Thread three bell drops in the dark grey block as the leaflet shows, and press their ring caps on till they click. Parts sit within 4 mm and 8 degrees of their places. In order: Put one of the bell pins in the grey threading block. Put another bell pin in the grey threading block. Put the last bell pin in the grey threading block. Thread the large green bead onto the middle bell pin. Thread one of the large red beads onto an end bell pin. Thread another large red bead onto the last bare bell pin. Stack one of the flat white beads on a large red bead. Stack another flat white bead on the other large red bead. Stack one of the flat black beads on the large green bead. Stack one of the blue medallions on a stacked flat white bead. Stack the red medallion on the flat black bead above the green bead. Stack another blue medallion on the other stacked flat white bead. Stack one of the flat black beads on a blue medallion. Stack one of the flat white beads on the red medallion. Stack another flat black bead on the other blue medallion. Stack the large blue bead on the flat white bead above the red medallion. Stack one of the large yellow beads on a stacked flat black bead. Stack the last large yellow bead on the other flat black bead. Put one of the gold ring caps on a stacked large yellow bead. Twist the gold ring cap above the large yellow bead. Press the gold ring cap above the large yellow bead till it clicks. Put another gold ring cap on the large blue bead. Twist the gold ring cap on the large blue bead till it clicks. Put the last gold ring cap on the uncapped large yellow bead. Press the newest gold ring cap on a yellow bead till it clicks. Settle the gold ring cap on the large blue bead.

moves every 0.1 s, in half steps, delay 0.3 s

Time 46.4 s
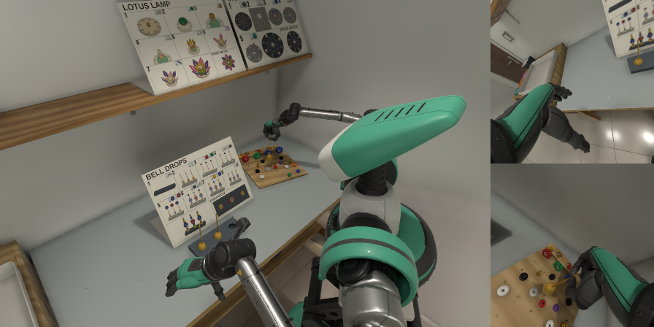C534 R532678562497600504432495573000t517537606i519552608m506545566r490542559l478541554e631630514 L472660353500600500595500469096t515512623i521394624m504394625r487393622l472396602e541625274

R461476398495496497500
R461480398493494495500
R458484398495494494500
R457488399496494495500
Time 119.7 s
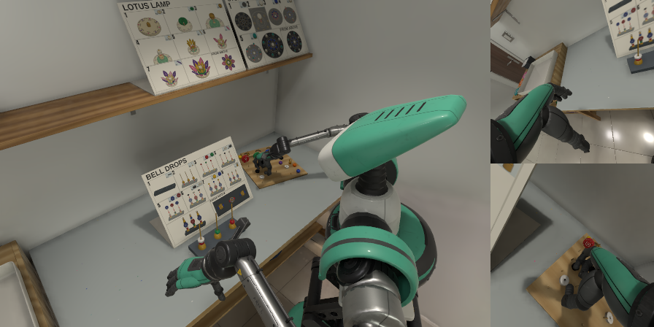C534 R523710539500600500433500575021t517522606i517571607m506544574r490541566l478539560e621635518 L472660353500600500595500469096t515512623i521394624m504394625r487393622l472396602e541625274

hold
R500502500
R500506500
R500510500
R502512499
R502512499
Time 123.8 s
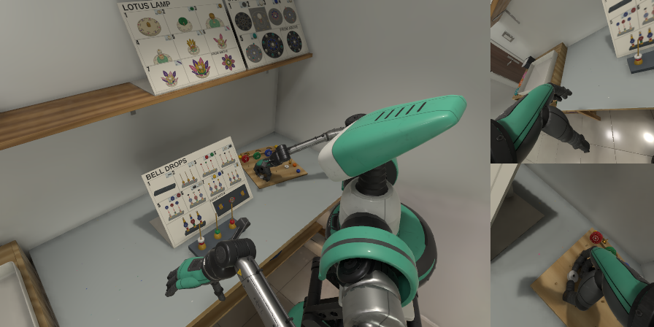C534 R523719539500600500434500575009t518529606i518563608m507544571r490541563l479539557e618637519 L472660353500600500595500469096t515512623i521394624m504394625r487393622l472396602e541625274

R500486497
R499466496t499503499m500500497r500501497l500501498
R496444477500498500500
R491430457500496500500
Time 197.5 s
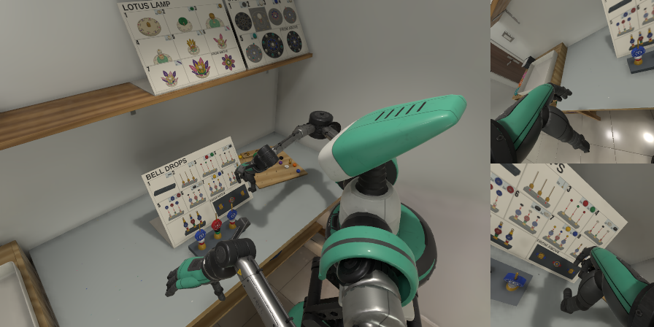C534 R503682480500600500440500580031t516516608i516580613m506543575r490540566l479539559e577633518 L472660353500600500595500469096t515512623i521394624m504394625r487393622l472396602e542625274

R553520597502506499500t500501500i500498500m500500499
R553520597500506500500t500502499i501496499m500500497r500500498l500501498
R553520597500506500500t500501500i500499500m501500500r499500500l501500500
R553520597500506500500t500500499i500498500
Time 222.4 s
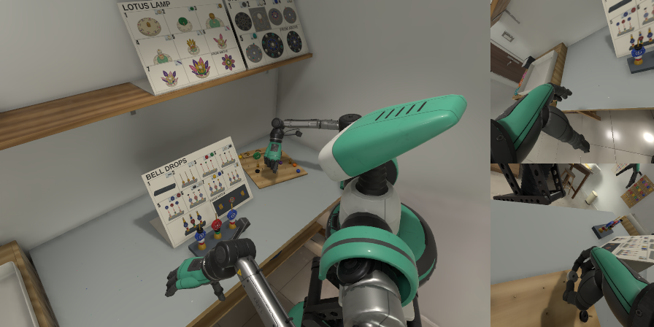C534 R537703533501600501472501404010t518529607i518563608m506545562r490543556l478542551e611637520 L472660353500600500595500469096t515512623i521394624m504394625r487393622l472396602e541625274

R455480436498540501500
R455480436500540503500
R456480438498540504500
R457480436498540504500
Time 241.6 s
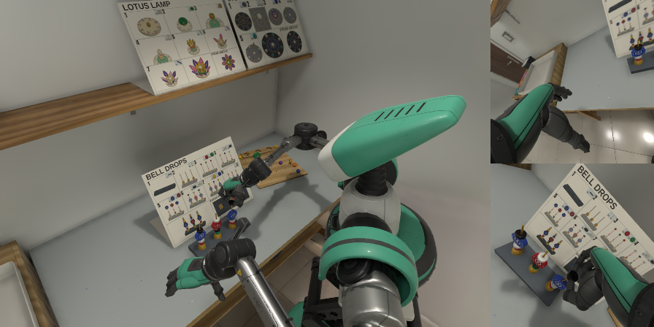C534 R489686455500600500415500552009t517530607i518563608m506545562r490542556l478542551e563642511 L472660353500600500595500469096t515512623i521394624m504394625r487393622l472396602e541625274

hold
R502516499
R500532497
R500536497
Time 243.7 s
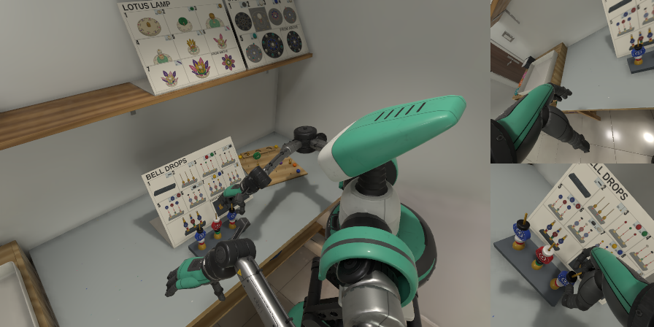C534 R489694455500600500415500552020t516522607i517571608m506543567r490542559l478541553e563646511 L472660353500600500595500469096t515512623i521394624m504394625r487393622l472396602e541625274

R500448500e494474500
R500430500m500500501r500500502e494466500
R500430500r500500502l501500502e493468498
R502446499r500500502
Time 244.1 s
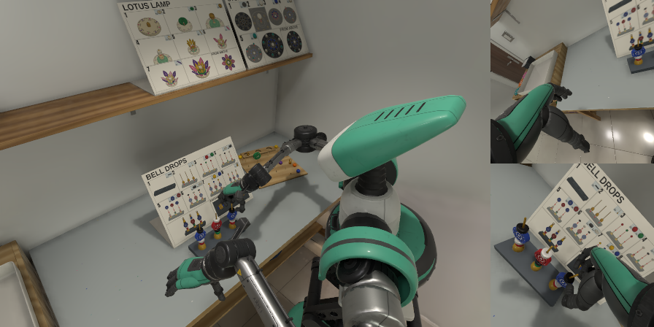C534 R489690455500600500415500552020t516522607i517572608m506543573r490540563l478540557e563645511 L472660353500600500595500469096t515512623i521394624m504394625r487393622l472396602e541625274

R500470500
Rl500499501
hold
hold
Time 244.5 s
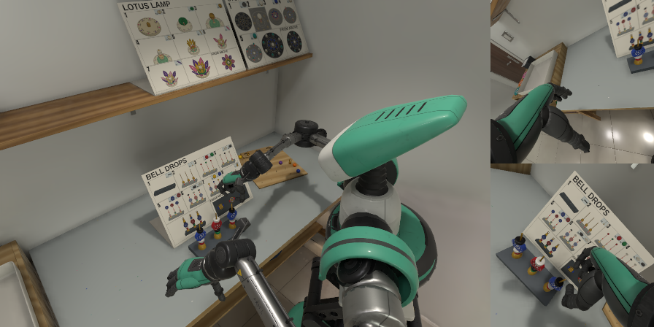C534 R489678455500600500415500552020t516522607i517572608m506543574r490541566l479540559e562639511 L472660353500600500595500469096t515512623i521394624m504394625r487393622l472396602e541625274

Rt500500501i500501502m500500501
Rt501495508i500508510m499501511
Rt502483516i501520516m498510532
Rt500473515i503528513m499539546
Rt500472508i506523506m501560538
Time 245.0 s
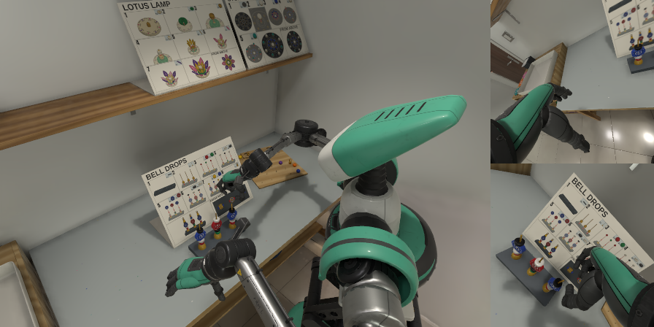C534 R489677455500600500415500552021t516522607i517573609m506543575r490541566l479539560e562638511 L472660353500600500595500469096t515512623i521394624m504394625r487393622l472396602e541625274

Rt498483501i506512500m502545518
Rt498493499i504504499m502525502
Rt498497499m500511499
hold
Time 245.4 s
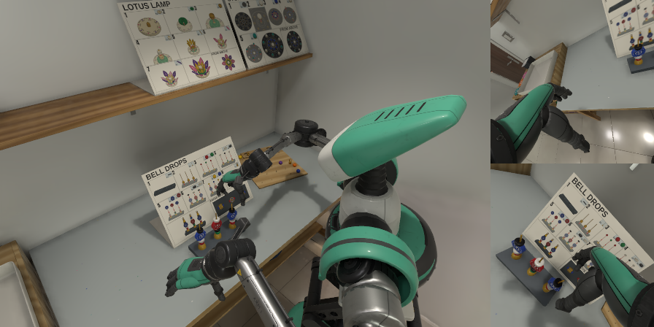C534 R489677455500600500415500552088t517492624i521604625m505589626r490541566l479539560e562639511 L472660353500600500595500469096t515512623i521394624m504394625r487393622l472396602e541625274

hold
Rm500501500
R507500508t500511501i500490501m500493500
R520504523t500517501i500484501m500487500
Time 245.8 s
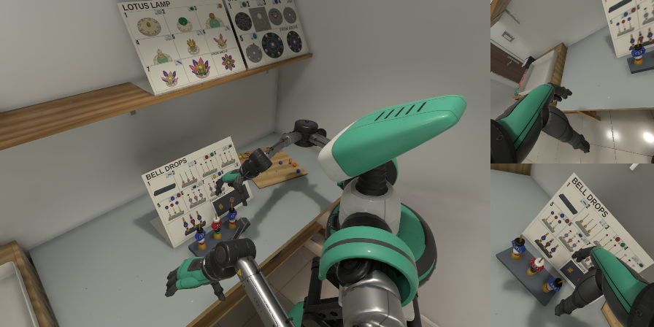C534 R489677455500600500415500552096t515488623i523606624m506606625r490541566l479539560e562639511 L472660353500600500595500469096t515512623i521394624m504394625r487393622l472396602e541625274

R537508542499502498500t500516501i500485501m500487500
R554514562499504498500t500513500i500487500m500488500
R565516574500504500500t500514500i500487500m500488500
R570516580502504499500t500513500i500488500m500488500
R573518580502504499500t500512500i500488500m500488500
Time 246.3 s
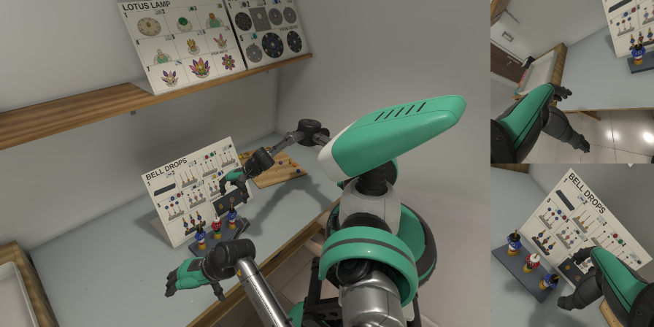C534 R492678460500600500415500553075t515503624i523591625m506595625r490541566l479539560e567639514 L472660353500600500595500469096t515512623i521394624m504394625r487393622l472396602e541625274

R570518580500504500500t500508500i500495500m500488500
R570518580500504500500t500502500i500495500m500495500
R570518580502504499500t500502500m500495500
R570518580502504499500i500499500m500499500l500500499
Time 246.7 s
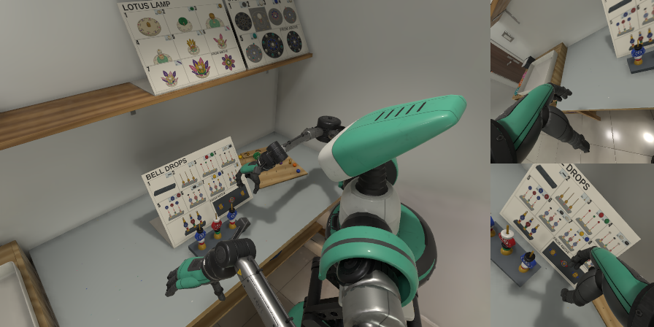C534 R507682476500600500417500555045t515518624i523576625m506580625r490541566l479539560e591639521 L472660353500600500595500469096t515512623i521394624m504394625r487393622l472396602e542625274

R570518582500504500500t500506499i500497499m500497499r500500498l500501498
R571518581500504500500t500499500i501500500m501500500r500499500l501500500e611474456
R571516581500504500500t500503500i500498500m500498500r500500499l501500500e600480450
R570516580500504500500t500498501i500501501m500499501r500500501l500500501
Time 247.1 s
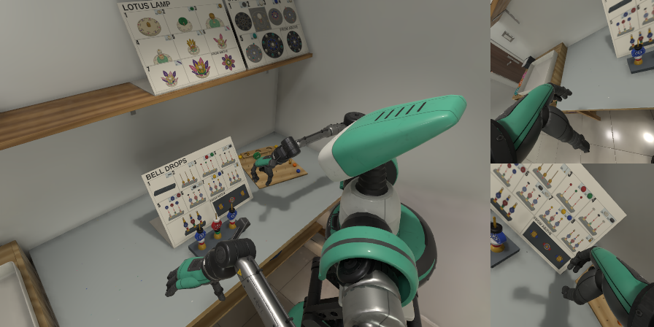C534 R521686493500600500418500557035t515521624i523571625m506573625r490541566l478539560e617634519 L472660353500600500595500469096t515512623i521394624m504394625r487393622l472396602e542625274

R571518581500506500500t500503500i500499500m500499500
R570518580t500499500i500501500
R568518581502504499500
R568518581502504499500e540486457
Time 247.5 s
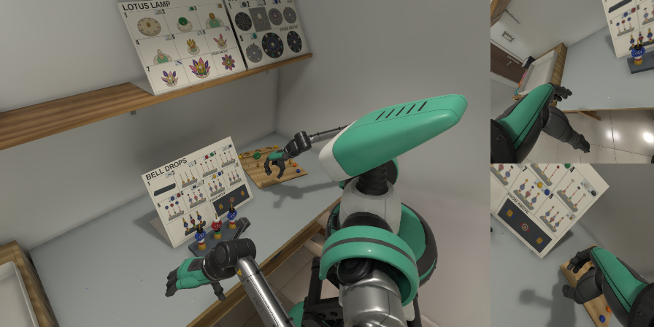C534 R536689510500600500420500560032t515524624i524570625m506571625r490540565l479539559e640629509 L472660353500600500595500469096t515512623i521394624m504394625r487393622l472396602e542624274

R571518581500504500500e534488460
R571518581500504500500e526488466
R571520581500506500500e519488476
R565526574e511494485
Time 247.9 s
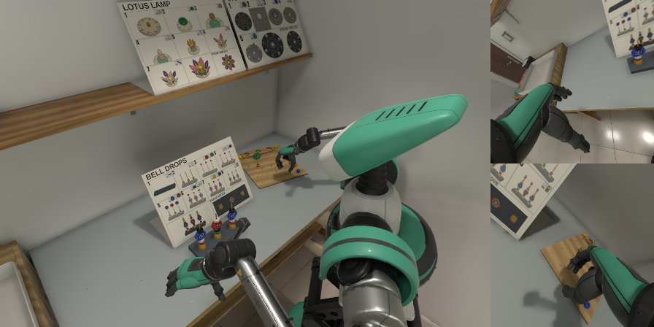C534 R550693527500600500422500562033t515523624i524571625m506571625r490540566l478539560e651624499 L472660353500600500595500469096t515512623i521394624m504394625r487393622l472396602e541624274

R557532565502504499500
R541536547
R521532527
R508522509
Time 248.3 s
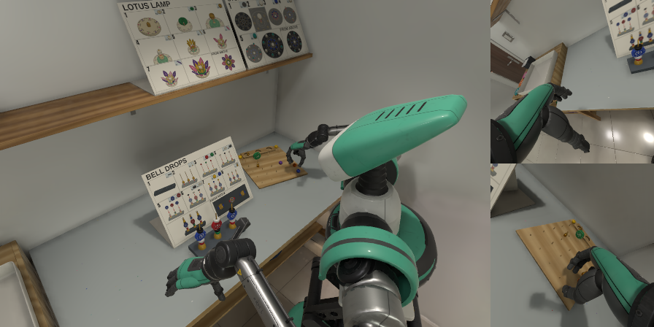C534 R564698544500600499424500565033t515523624i524571625m506571625r490540566l478539560e656622494 L472660353500600500595500469096t515512623i521394624m504394625r487393622l472396602e542624274

R503510503
hold
hold
hold
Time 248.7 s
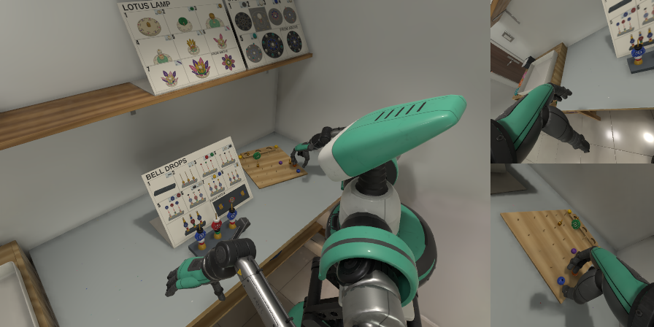C534 R570704550500600500424500565033t515523624i524571625m506571625r490540566l478539560e655622495 L472660353500600500595500469096t515512623i521394624m504394625r487393622l472396602e541625274

hold
R497510497
R496522495
R495530497
R496532498498500501500
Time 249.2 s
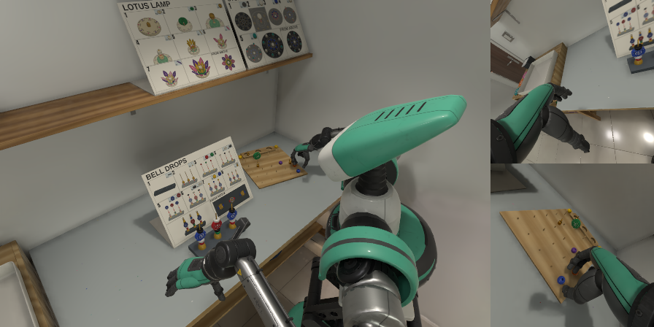C534 R570705550500600500424500565033t515523624i524571625m506571625r490540566l478539560e655622495 L472660353500600500595500469096t515512623i521394624m504394625r487393622l472396602e541625274

R499530498
R500524500
R500512500
hold
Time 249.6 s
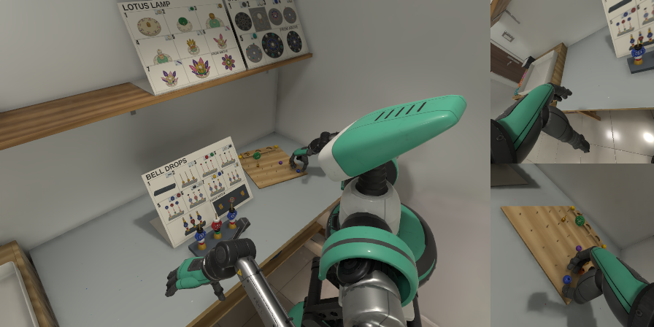C534 R569711550500600499424500565033t515523624i524571625m506571625r490540566l478539560e653623497 L472660353500600500595500469096t515512623i521394624m504394625r487393622l472396602e541625274

R500500500
hold
Rt500503500i500498500m500498500
Rt500505500i500496500m500496500
Ri500496500m500496500
Rt500504500i500496500m500496500
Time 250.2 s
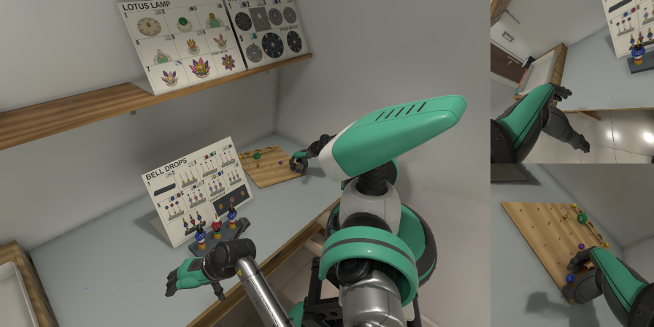C534 R569714550500600500424500565033t515523624i524571625m506571625r490540566l478539560e652624498 L472660353500600500595500469096t515512623i521394624m504394625r487393622l472396602e541625274

Rt500504500i500496500m500496500
Rt500504500i500496500m500496500
Rt500504500i500496500m500496500
Rt500504500i500495500m500496500
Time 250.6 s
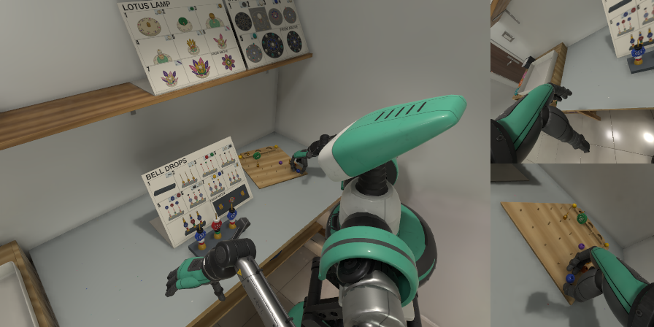C534 R569714550500600500424500565024t515528624i524567625m506567625r490540566l478539560e652624498 L472660353500600500595500469096t515512623i521394624m504394625r487393622l472396602e541625274

Rt500499500i500495500m500501500
Ri500495500m500501500
Rt500504499i500499500m500498499
Rt500509498i499498499m500495499r500500498l501500498
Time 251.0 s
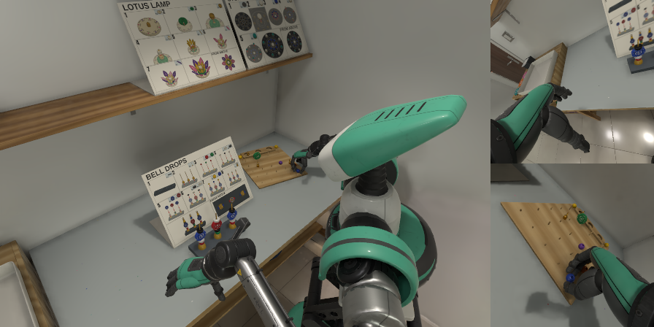C534 R569714550500600500424500565016t515531625i524562625m506563625r490540566l478539560e652624498 L472660353500600500595500469096t515512623i521394624m504394625r487393622l472396602e541625274

Rt500507499i499499499m500496499r500500497
Rt500506499i499498499m500496499l501500497
Rt500507498i500497498m500495498r500500497
Ri500497499r500500497l500500498
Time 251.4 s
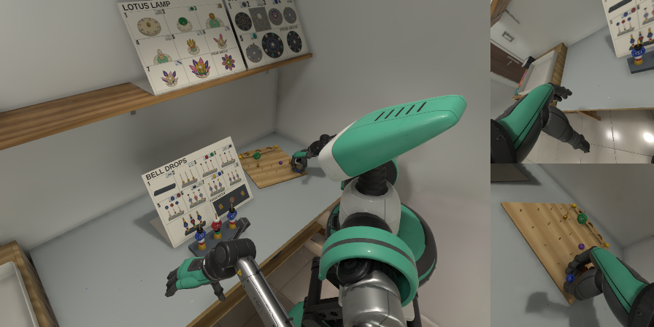C534 R569714550500600500424500565014t515532624i524559626m506563625r490540565l478539559e652624498 L472660353500600500595500469096t515512623i521394624m504394625r487393622l472396602e541625274

Rl500500498
R500496500r500500497l500501498
R499482498
R495466494m499495498r500501497l501501498e511498488
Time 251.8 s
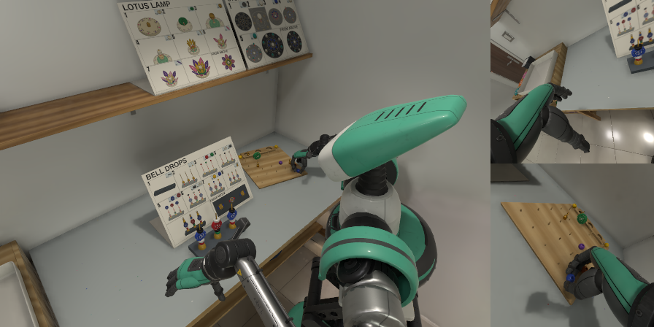C534 R569714550500600500424500565013t515532624i524559625m507562625r490540562l479539556e652624498 L472660353500600500595500469096t515512623i521394624m504394625r487393622l472396602e541625274

R479456473
R456454450500498500500t500507498l500501498
R441460432500496500500
R433466423500496500500t500508498m500494498r499501499
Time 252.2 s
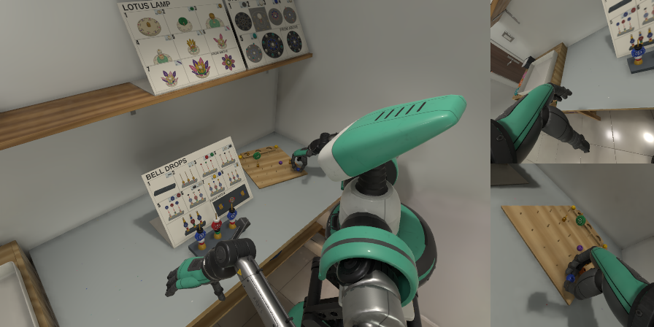C534 R569710549500600500424500566012t516533624i524558625m507562625r490540559l479540554e653624497 L472660353500600500595500469096t515512623i521394624m504394625r487393622l472396602e541625274

R429470419500496500500t500509497i499498499l500501499e484518522
R427472420t500510497i499497499m500493497
R429474419500496500500r500501499
R429474419t499509498m500492497
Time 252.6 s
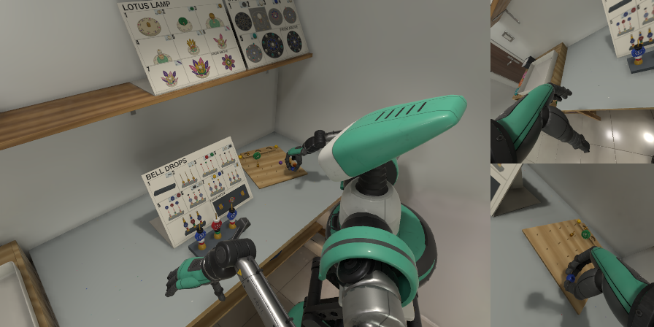C534 R558702536500600500423500564012t516533624i524558625m506562625r490541557l479541552e653624497 L472660353500600500595500469096t515512623i521394624m504394625r487393622l472396602e541625274

R429472419497496500500r500501499
R429472419497496500500
R429472419500496500500
R429472419500496500500
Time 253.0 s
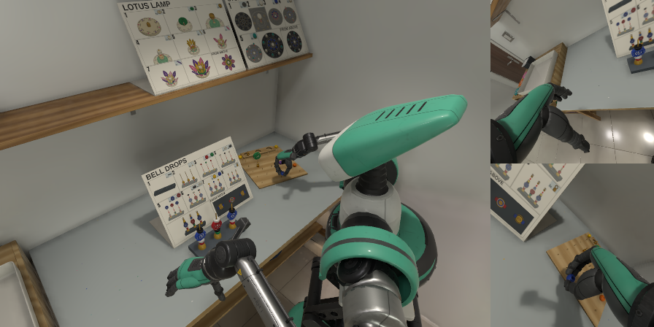C534 R543696519500600501422500562011t516534624i523557624m506562625r490542556l478542551e646628505 L472660353500600500595500469096t515512623i521394624m504394625r487393622l472396602e541624274

R429474419498496501500t500510497i500499500
R429474419498496501500
R429472419500496500500
R429472419500496500500
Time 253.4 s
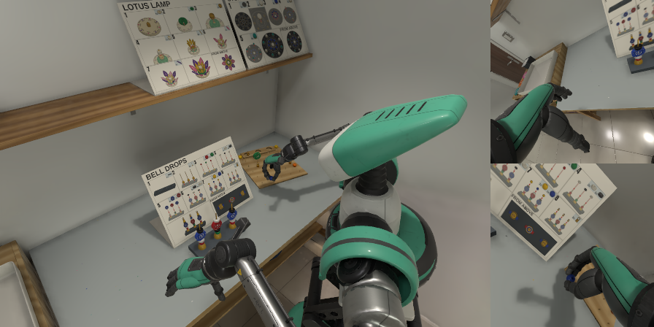C534 R528690502500600500420500560011t515534624i523557624m506562625r490543556l478542551e629632515 L472660353500600500595500469096t515512623i521394624m504394625r487393622l472396602e541624274

R429472419500496500500e369506506
R429472419500496500500e370498494
R429472419500496500500t499508498i500499500e374496483
R429474419498496501500t499509497e380498472
